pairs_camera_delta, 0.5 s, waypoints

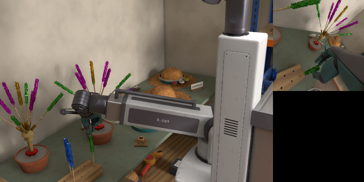R -203 179 1382, 5 92 40, 8 -40 91, 24, tips 15 28 122, 24 67 123, 6 67 123, -9 31 78, -18 32 70. Base. Camera 1696, -5 -92 -40

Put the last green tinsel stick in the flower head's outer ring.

position x=+0 y=+0 z=+0 grip=-15 thumb thumb_x=+0 thumb_y=+9 thumb_z=+0 index index_x=+0 index_y=-7 index_z=+0 middle middle_x=+0 middle_y=-8 middle_z=+0 ring ring_x=+0 ring_y=+0 ring_z=-1 little little_x=+0 little_y=+0 little_z=+0
